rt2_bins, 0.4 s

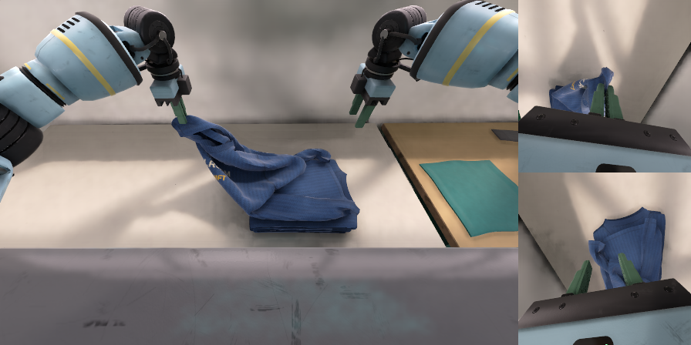R 564 -276 1084, 0 1 -100, -100 1 0, 49. L 558 213 1084, 0 -1 -100, 100 1 0, 4. Base. Head 0 52. Camera 93 0 1431, 62 0 -79, 0 -100 0

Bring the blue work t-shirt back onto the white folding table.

0 124 130 115 130 110 128 148 128 128 128 128 128 128 246 128 128 128 128 128
